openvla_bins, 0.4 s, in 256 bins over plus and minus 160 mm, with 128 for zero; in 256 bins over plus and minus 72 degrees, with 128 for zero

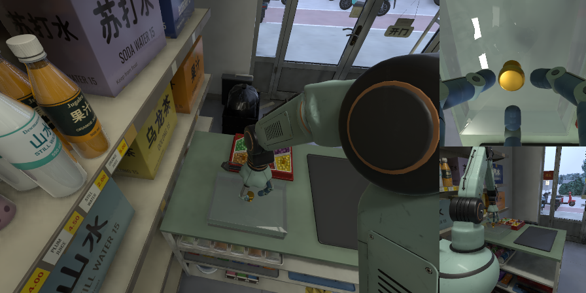R 106 149 690, 1 68 73, 65 -56 51, 40, tips 0 -28 146, 24 14 147, -25 14 146. Base. Camera 724, 0 -66 -75

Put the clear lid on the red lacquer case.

127 140 140 128 128 128 49 128 134 128 124 126 128 132 126 128 128 128 128
